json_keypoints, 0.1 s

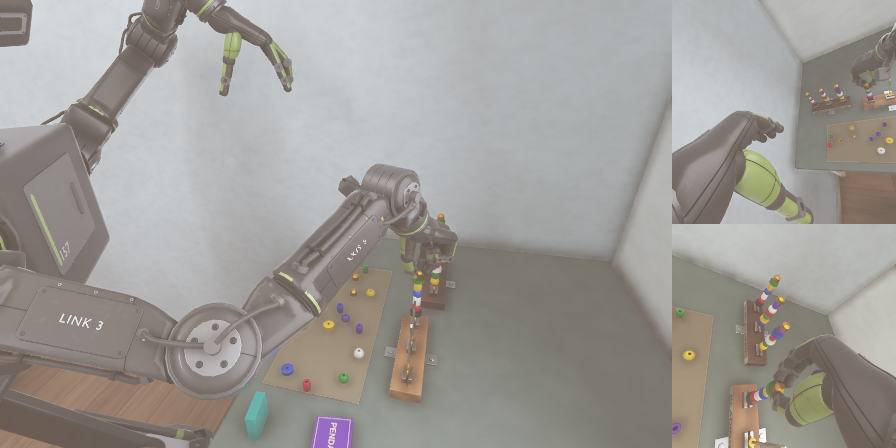R 659 -111 143, 1 0 -100, 87 50 1, 10, tips 16 34 122, 23 59 124, 6 60 123, -9 41 63, -21 39 57. L 425 141 438, 0 0 -100, -100 0 0, 96, tips 15 12 123, 21 -106 124, 4 -106 125, -13 -107 122, -28 -104 102. Base. Camera 394 -632 544, 19 86 -47, 97 -24 -4
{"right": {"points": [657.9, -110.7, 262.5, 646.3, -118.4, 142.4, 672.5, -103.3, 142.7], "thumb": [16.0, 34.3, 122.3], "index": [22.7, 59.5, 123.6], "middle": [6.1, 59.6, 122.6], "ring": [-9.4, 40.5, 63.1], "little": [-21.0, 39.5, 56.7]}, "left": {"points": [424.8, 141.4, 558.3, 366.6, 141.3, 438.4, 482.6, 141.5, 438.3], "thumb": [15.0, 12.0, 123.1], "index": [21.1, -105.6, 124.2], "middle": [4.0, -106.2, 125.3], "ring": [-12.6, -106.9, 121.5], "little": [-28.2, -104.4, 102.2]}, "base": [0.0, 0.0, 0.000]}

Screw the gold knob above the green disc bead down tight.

{"right": {"points": [658.5, -110.2, 263.3, 646.6, -118.1, 143.1, 673.9, -102.4, 143.5], "thumb": [15.0, 27.3, 125.3], "index": [23.7, 65.5, 125.6], "middle": [6.1, 65.5, 125.6], "ring": [-10.4, 40.5, 65.1], "little": [-21.0, 39.5, 58.7]}, "left": {"points": [424.9, 141.4, 558.3, 366.7, 141.2, 438.4, 482.7, 141.3, 438.2]}}
